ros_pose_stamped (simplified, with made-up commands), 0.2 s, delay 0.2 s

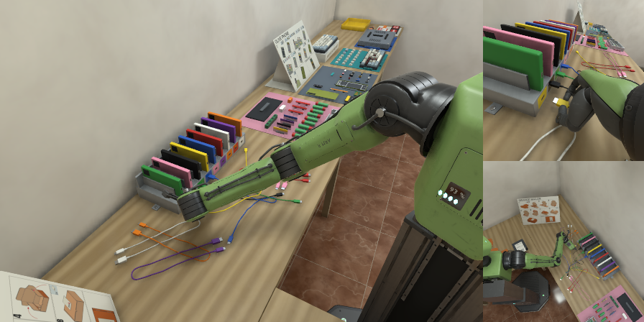R 327 -595 23, 16 -39 -91, -89 -45 3, 4, tips 19 34 106, 18 61 107, 7 46 62, -10 44 56. Base. Camera 579 80 789, -42 -65 -63, -83 56 -2
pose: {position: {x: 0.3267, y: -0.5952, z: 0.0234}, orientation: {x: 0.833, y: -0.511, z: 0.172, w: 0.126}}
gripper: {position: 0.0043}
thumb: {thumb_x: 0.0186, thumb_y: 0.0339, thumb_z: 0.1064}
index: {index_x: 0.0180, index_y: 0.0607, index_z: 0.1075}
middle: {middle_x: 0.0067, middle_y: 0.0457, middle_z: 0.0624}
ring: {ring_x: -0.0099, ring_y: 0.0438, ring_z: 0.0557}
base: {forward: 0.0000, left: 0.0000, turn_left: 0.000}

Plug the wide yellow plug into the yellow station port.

pose: {position: {x: 0.3358, y: -0.6146, z: 0.0219}, orientation: {x: 0.841, y: -0.499, z: 0.169, w: 0.121}}
gripper: {position: 0.0000}
thumb: {thumb_x: 0.0191, thumb_y: 0.0424, thumb_z: 0.1025}
index: {index_x: 0.0193, index_y: 0.0526, index_z: 0.1027}
middle: {middle_x: 0.0068, middle_y: 0.0455, middle_z: 0.0618}
ring: {ring_x: -0.0099, ring_y: 0.0438, ring_z: 0.0558}
